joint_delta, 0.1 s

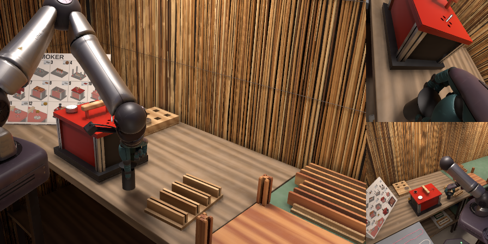R joints -4 62 -60 125 104 81 -149, 371 -162 85, 0 0 -100, 87 50 0, 31, tips 15 22 124, 24 69 125, 6 68 125, -10 40 61, -21 40 55. Torso joints 786. Base. Camera -473 -705 654, 84 37 -39, 41 -91 2

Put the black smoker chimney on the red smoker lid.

R414408407529439478609485t501519496i499491498m500490497r500500498l500500498 B500500500
